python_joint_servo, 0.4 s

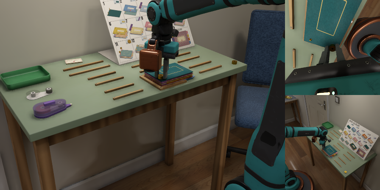R joints 16 -10 122 0 68 -125, 511 -129 846, 0 0 -100, -94 -33 0, 21. Camera -173 749 1340, 59 -67 -46, -75 -66 0
arm.servo_j([0.277, -0.176, 2.129, -0.004, 1.187, -2.182])
arm.gripper.move(0.021)

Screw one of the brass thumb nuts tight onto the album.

arm.servo_j([0.280, -0.175, 2.128, -0.001, 1.189, -1.214])
arm.gripper.move(0.013)
